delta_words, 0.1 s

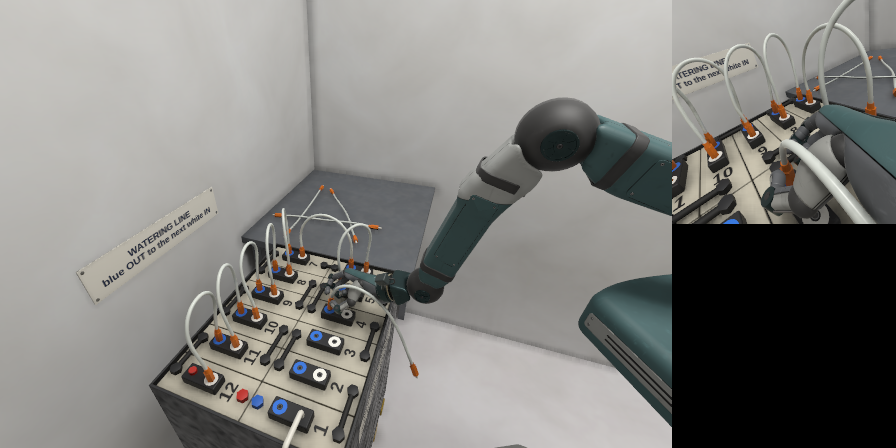R -26 566 543, -81 53 -27, -32 0 95, 14, tips 17 26 107, 17 68 108, 7 43 74. Base. Camera 1479, 0 54 84, 100 1 0

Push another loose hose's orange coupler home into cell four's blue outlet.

R right 3 up 1 near 1 close 6t501504500i501495500m500500500 B500500500
